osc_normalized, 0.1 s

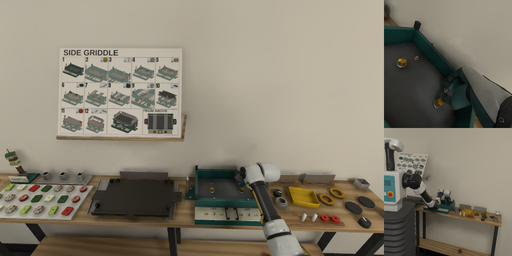R 610 -386 48, 10 0 -99, 99 2 10, 15, tips 14 35 123, 24 66 125, 6 66 125, -10 40 66, -22 40 59. Base. Head -13 28. Camera 89 -25 680, 85 -20 -49, -23 -97 0

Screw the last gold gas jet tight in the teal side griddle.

[-0.018, -0.008, -0.001, -0.002, -0.003, 0.017, 0.58, -0.003, -0.011, 0.000, 0.000, 0.000, 0.000, 0.000, 0.000, 0.000, 0.000, 0.000, 0.000, 0.000, 0.000, 0.000, 0.000, 0.000, 0.000, 0.000, 0.000]
